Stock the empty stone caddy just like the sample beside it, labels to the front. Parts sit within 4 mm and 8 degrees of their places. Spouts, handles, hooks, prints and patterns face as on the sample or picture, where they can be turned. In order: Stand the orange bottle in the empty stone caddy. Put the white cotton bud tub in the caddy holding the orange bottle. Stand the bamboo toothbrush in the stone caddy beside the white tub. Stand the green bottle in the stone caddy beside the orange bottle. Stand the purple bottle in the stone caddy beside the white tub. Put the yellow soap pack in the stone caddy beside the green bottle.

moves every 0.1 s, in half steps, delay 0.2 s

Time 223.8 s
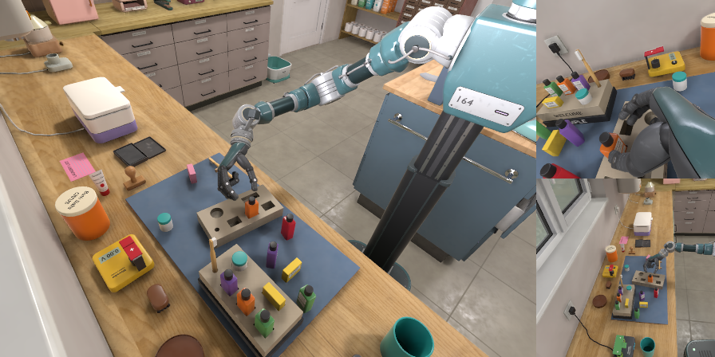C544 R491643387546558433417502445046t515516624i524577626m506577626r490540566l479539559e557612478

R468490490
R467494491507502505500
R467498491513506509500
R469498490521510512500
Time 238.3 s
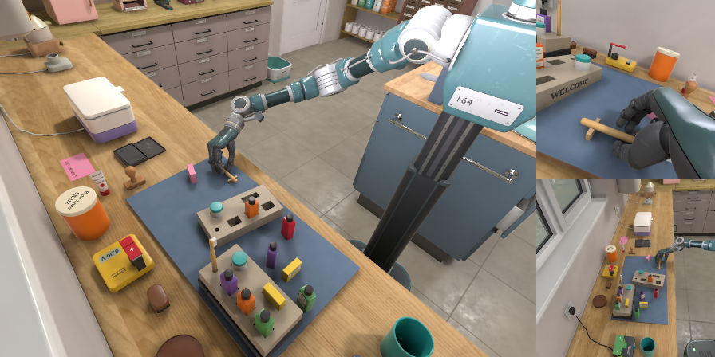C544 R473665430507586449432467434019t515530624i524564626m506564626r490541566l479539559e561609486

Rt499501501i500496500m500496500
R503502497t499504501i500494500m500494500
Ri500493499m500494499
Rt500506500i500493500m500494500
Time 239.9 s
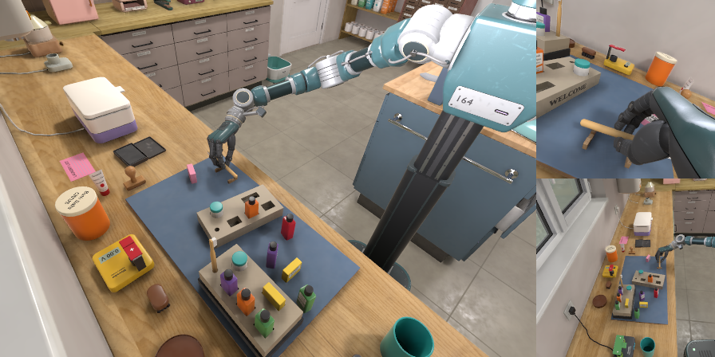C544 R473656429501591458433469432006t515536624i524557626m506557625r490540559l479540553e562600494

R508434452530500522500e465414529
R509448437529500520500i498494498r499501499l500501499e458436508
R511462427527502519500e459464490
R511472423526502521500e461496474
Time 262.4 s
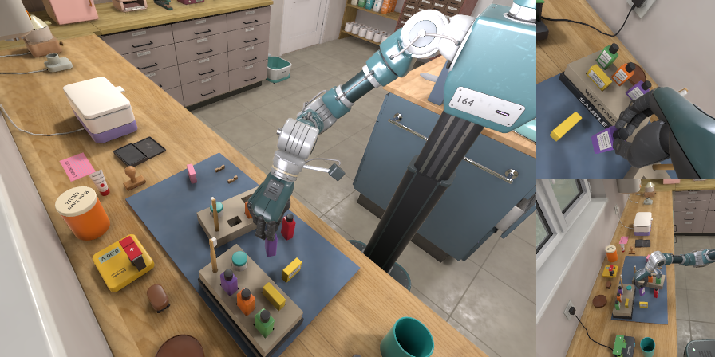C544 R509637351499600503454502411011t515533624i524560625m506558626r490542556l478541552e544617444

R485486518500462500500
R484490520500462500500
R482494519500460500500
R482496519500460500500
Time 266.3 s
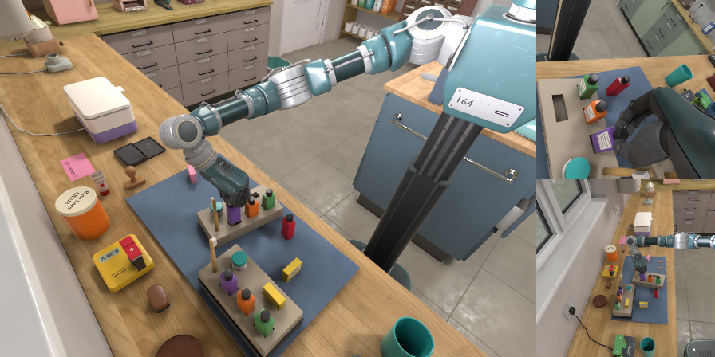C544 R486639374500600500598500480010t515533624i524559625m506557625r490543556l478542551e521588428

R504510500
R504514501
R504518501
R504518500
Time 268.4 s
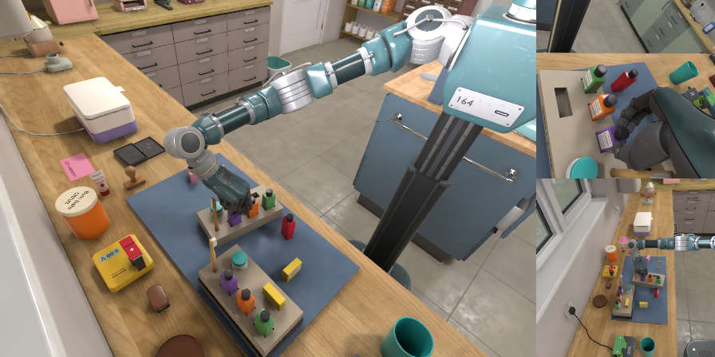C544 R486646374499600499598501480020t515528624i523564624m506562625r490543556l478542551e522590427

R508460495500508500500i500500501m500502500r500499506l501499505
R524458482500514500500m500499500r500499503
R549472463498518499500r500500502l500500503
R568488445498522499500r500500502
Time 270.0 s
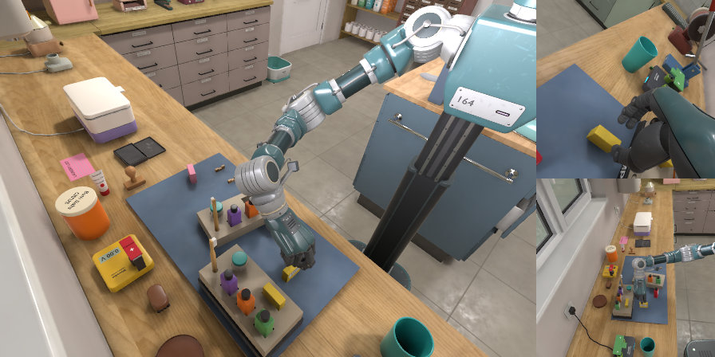C544 R523651341500600500574500433030t515524624i523570626m506570625r490540566l479539560e534608429

hold
hold
hold
R504506501
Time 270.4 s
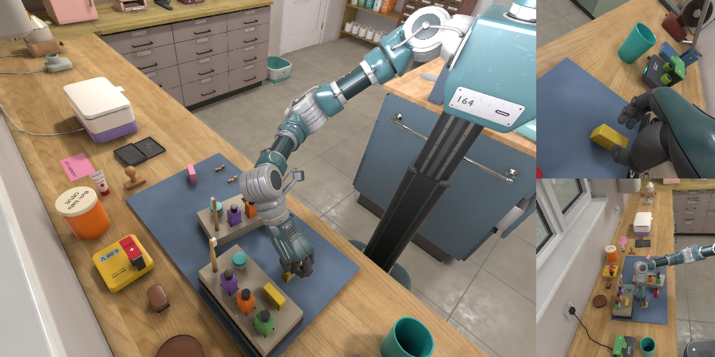C544 R523655340500600500570500428030t515524624i523570626m506570625r490540566l479539560e535609430

R504512501
R506518502
R504520501502500501500
R504520501
R502514501
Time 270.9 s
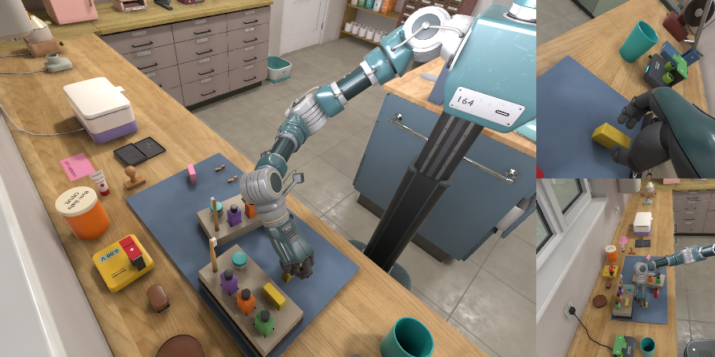C544 R524658341500600500570500429030t515524624i523570626m506570625r490540566l479539560e536610430

R502510501
R504506501
R504504501
hold
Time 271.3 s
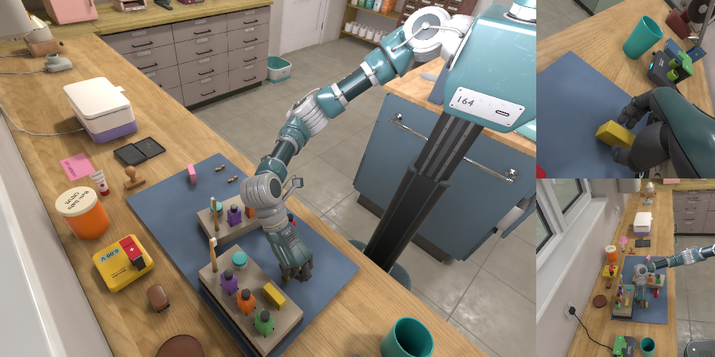C544 R524661341500600501570501429030t515524624i523570626m506570625r490540566l479539560e536611429

Rt500502500i500496499m500498500
Rt500505500i500494499m500496500
Ri500495500m500496500
Rt500504500i500496500m500496500
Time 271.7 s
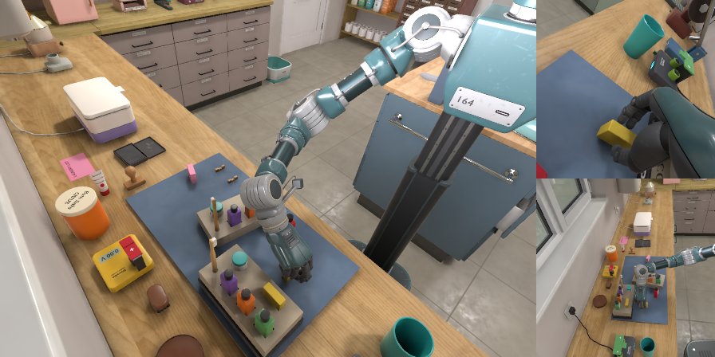C544 R524661341500600501570501429027t515525624i523567625m506569625r490540566l479539560e536611429

Rt500504500i500496500m500496500
Rt500504500i500495500m500496500
Rt500504500m500496500
Rt500499500i500501500m500498500
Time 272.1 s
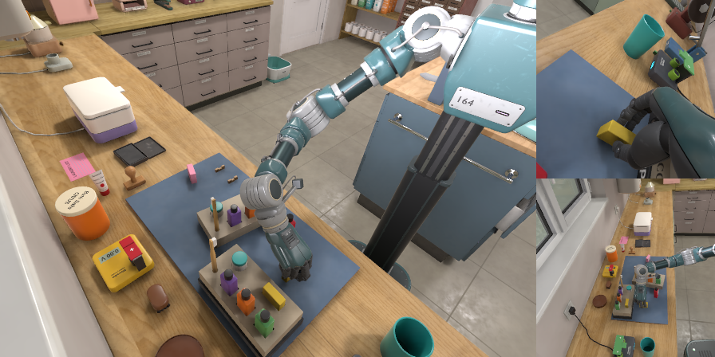C544 R524661341500600501570501429017t515531625i524562626m506563625r490540566l479539560e536611429

Rt501506498i500498499m500498499l500500499
Rt501512496i499495498m500496498r500500497l500500497
R502498501t502516495i499492497m500495497
R504490501t501514496r500500497l501500497
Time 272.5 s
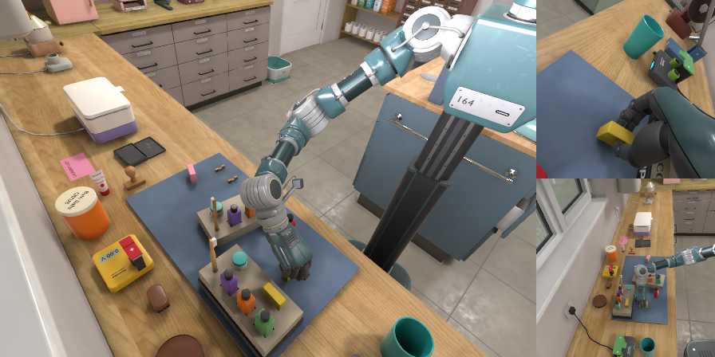C544 R524661341500600501570501429015t515531624i524561625m506562625r490540566l479539559e536611429

R504482500m499494498r500500497l501501498
R504472500499508502500i499493498l501501498
R503464499500518500500r500500497l500500498
R504460501500528500500
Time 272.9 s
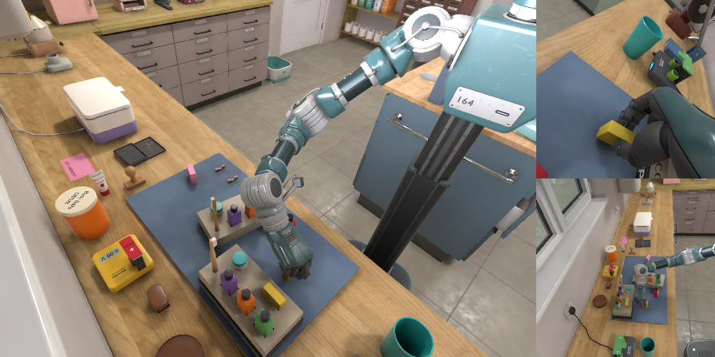C544 R524658340499600501569501427014t514532624i524561625m506562625r490540561l479540555e536610430

R504460501500534500500t502513496r500501497l500500498
R503460503498538499500
R503462503499540497500
R502462505501540498500r499501498l500501499
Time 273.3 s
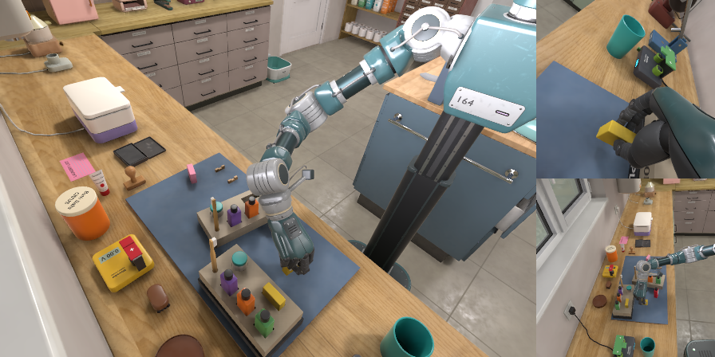C544 R524650341500600501550501413014t515532624i524561625m506562625r490541558l479540553e535610436

R499464508500540500500
R497466514500538500500
R495468519500538500500r500502499l500501499
R493472523500540500500
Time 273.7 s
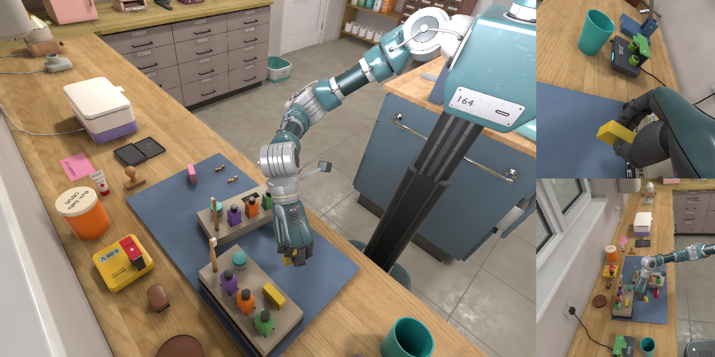C544 R523644342500600501526501403014t515532624i524561625m506562625r490542557l478541552e535609442

R490476526500540500500
R489482528501540498500
R488486532501540498500
R488490532500538500500
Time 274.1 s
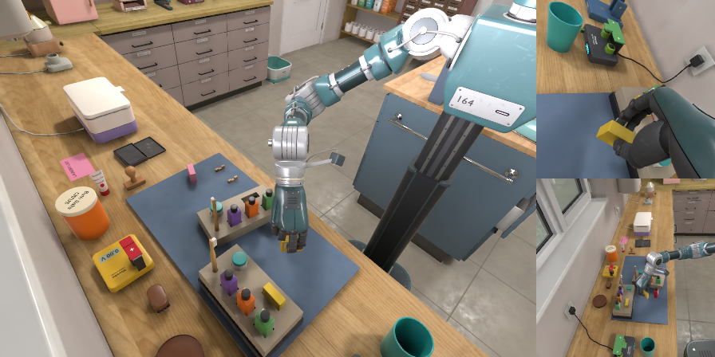C544 R521638347500600500497500400014t515532624i524561625m506562625r490543556l478542551e536609449

R487490534500538500500
R487492534500540500500
R488494532500540500500
R488494532500538500500
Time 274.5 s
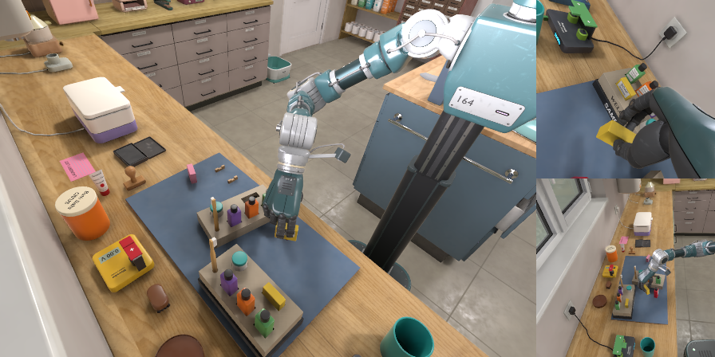C544 R518636354500600500469500405014t515532624i524561625m506562625r490543556l478542551e538609456

R488494532500538500500
R487496534503540499500
R487496534501540498500
R485494533500538500500
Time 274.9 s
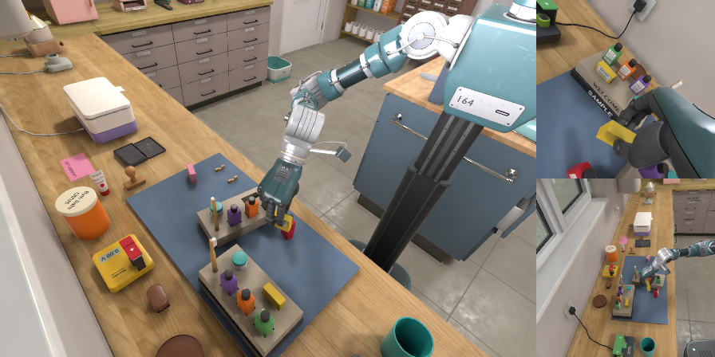C544 R514635361500600500443500418014t515532624i524561625m506562625r490543556l478542551e541610459

R485496533502538501500
R486494531502540501500
R488494532500540500500
R487494534500538500500
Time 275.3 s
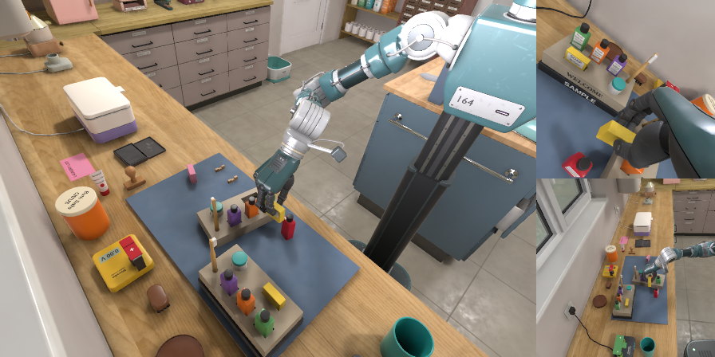C544 R511634368501600500422500437014t515532624i524561625m506562625r490543556l478542551e544612461

R487494534502538501500
R486496531502540501500
R486496531500540500500
R485494533500540500500
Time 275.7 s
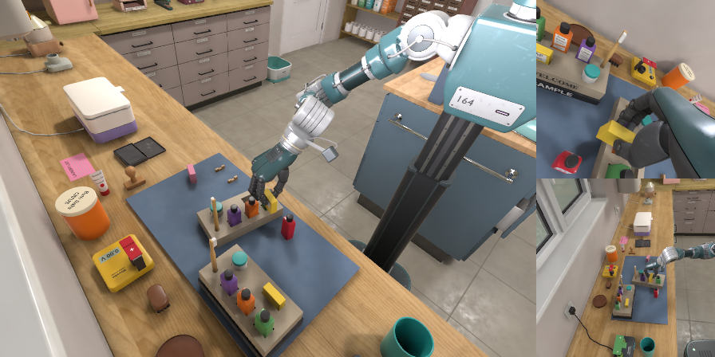C544 R507633375500600500408500462014t515532624i524561625m506562625r490543556l478542551e546614460

R487494534502538501500
R485494533502538501500
R485496533500540500500
R485500533500540500500
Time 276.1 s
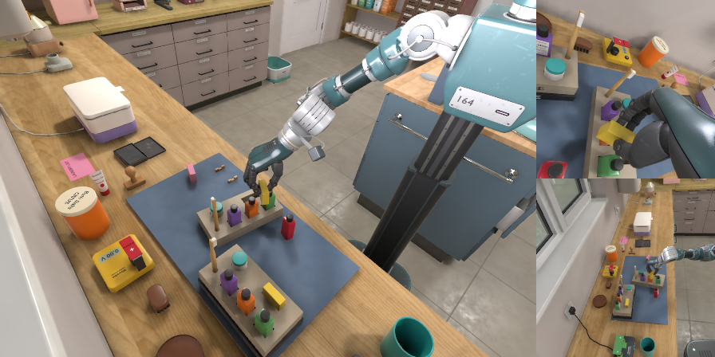C544 R503632382500600500400500493014t515532624i524561625m506562625r490543556l478542551e548616458

R488502532502540501500
R488506532503538499500
R487512529501538498500
R487518527500540500500e504506491
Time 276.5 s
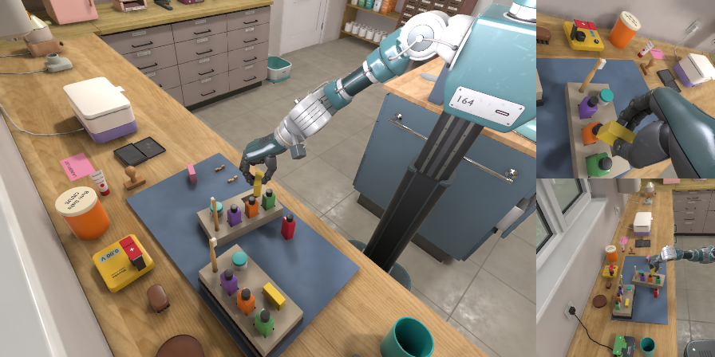C544 R500633388500600500402500519014t515532624i524561625m506562625r490543556l478542551e549619455

R491522522500540500500e468470516
R494528517500538500500e424418541
R494530517500538500500e413398537
R496534516501540498500e431414516
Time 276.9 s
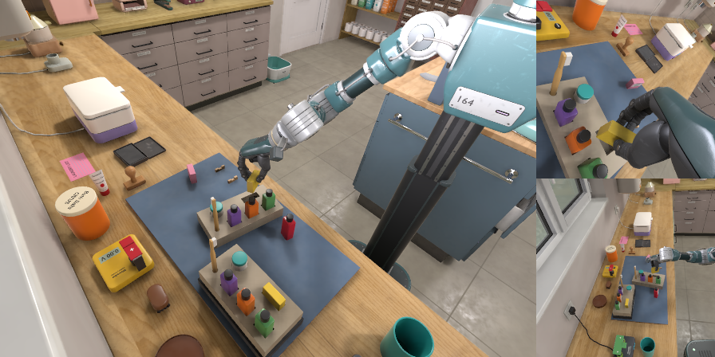C544 R498637393500600500411500546014t515532624i524561625m506562625r490543556l478542551e543612458

R501534509501540498500e450438496
R502534505501540498500e461454485
R503532503500540500500e469466480
R501528503500534500500e479480481
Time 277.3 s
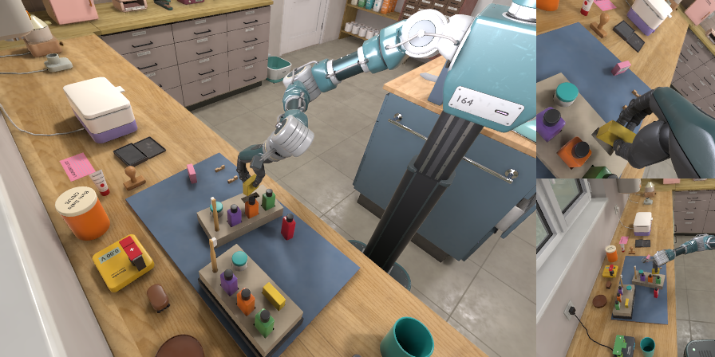C544 R496644396499600501427499569014t515532624i524561625m506562625r490543556l478542551e531598458

R502522501498524499500i498492498m500493497e489490485
R502510501498512499500e495496492
R504502501500504500500e499498497
R504498501
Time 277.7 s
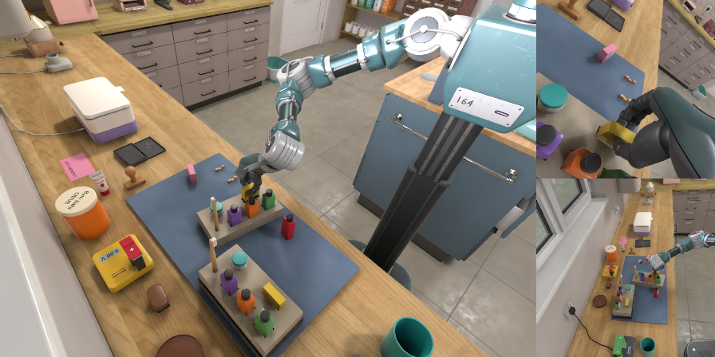C544 R496650396500600500444499583014t515532624i523561625m506561625r490543556l478542551e528595455

hold
hold
R503502497503504503500e490486492
R504504500506506507500e482474485
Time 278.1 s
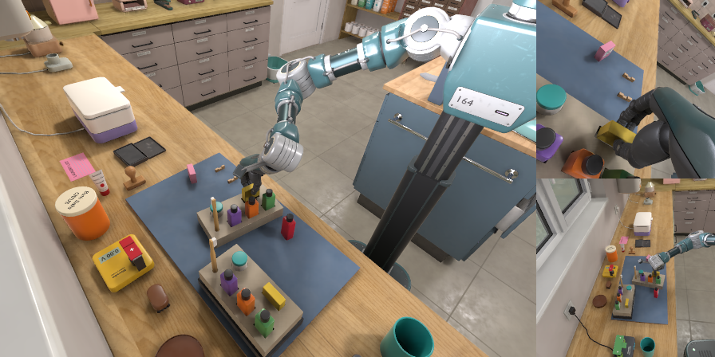C544 R496650396499600501445499583014t515532624i523561626m506561625r490543556l478542551e528595455

R504502501506506507500
R503504503
R504506501
R502508501
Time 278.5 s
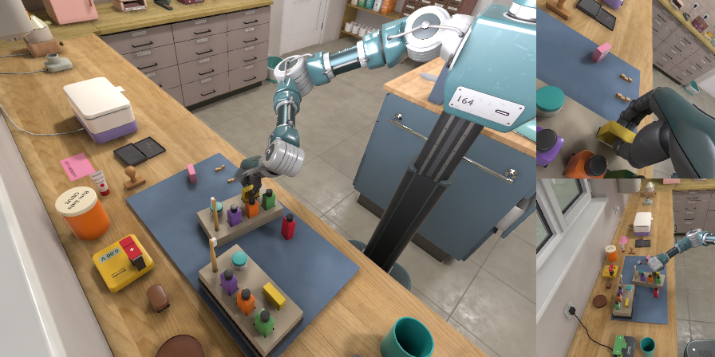C544 R496651397496600504448494585014t515532624i523561626m506561625r490543556l478542551e526593452

R503512499
R504514500
R504514501
R504510501
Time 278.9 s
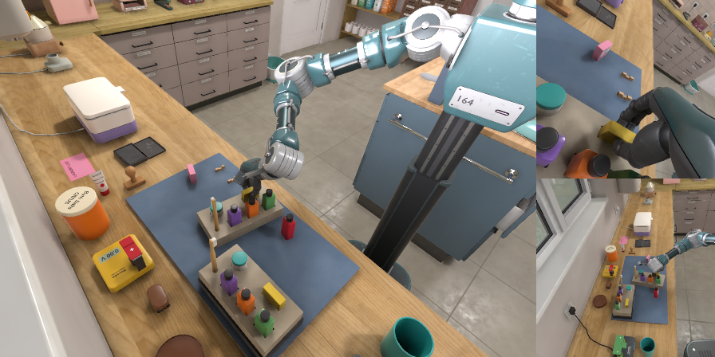C544 R496654397496600504448494585014t515532624i523561626m506561625r490543556l478542551e526594452

R503506499t501513496i499492497m500494497
R503502499
hold
hold
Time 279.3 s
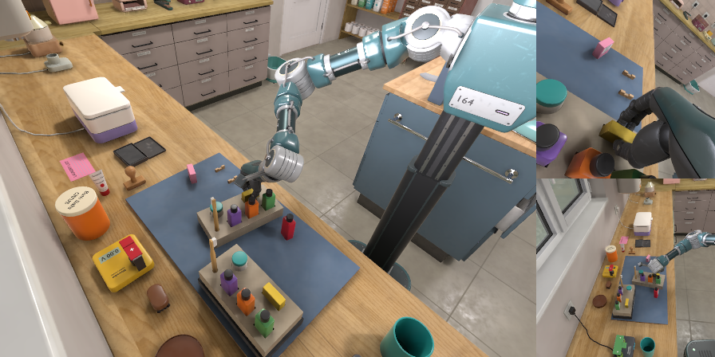C544 R496655397496600504448494585014t515532624i523560625m507561624r490543556l478542551e527594452

Rt500506498i499496499m500497499
Rt501500500i500500501m500499500
Rt500499500i500501500m500501500
Rt500499500i500501500m500502500
Rt500498500i500502499m500502500
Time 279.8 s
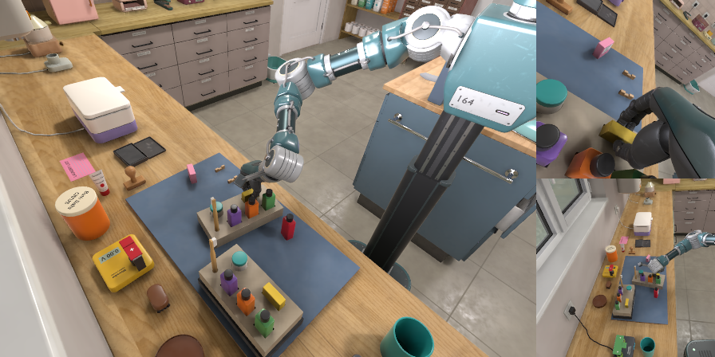C544 R496655397496600504448494585016t515531624i523562626m507562625r490543556l478542551e527594452

Rt500498500i500503500m500503500
Ri500502500m500502500
Ri500502500r500498504l501498502
R504494501t500496500i500505500m500504500r500499503l501498503
R504488501r500498506l500498506
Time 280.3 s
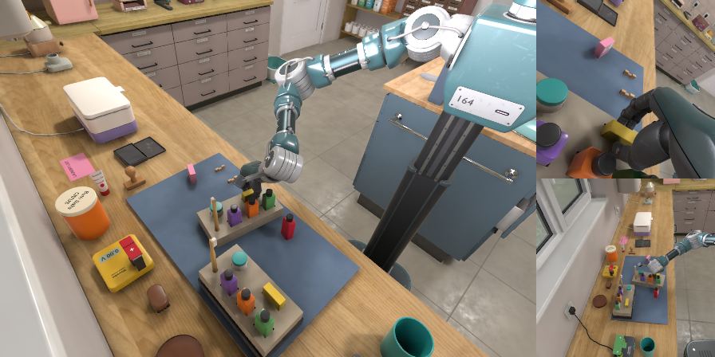C544 R496655397496600504448494585021t514528624i523565626m507565625r490543556l478542551e527594452

R502474501r500500504l500499505e492484505
R502458501t501498500r500500504e483468504
R502444505r500500502l501500502e477448510
R503436514r500500502l501500502e475434516
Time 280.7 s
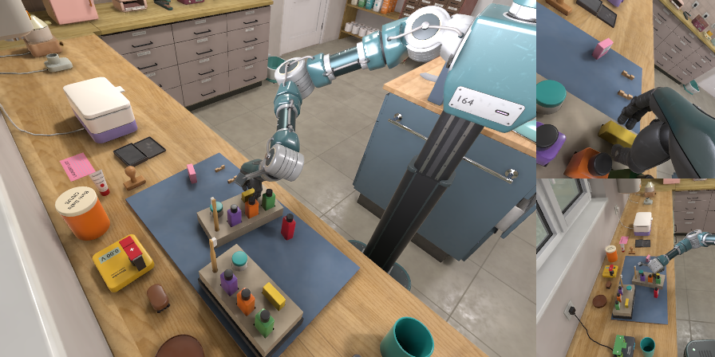C544 R496651397496600504447494585030t515525624i523569626m507569625r490541563l478539558e525591453

R503438525e479432526
R504442534r500499501l500500501e489442534
R503454536r500499501e496454533
R504468529
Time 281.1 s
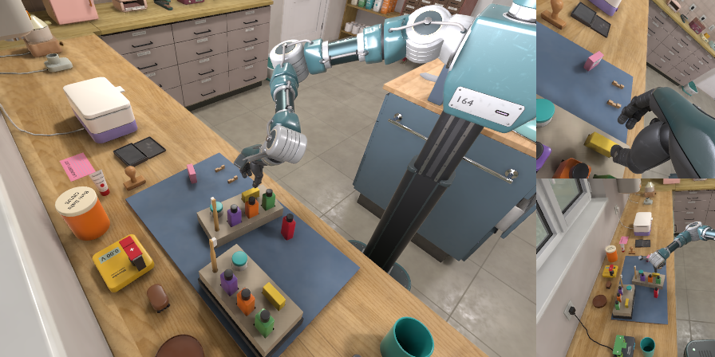C544 R496640400496600504448494585030t515524624i523569626m507569625r490541565l479539559e521578457

R504482519
R503492508r500500501
hold
hold
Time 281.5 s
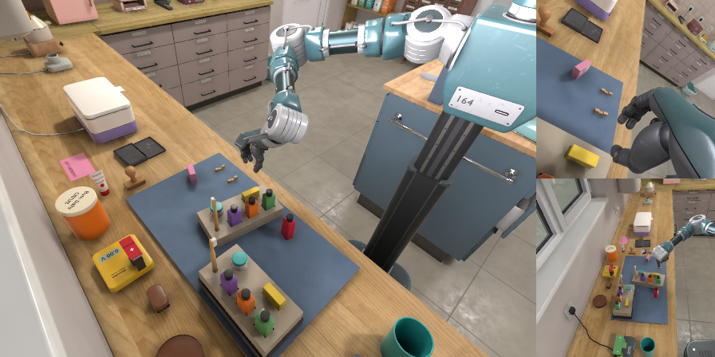C544 R496634406496600504448495585030t515524624i523569626m507569625r490540566l479539560e521574462

hold
hold
hold
hold
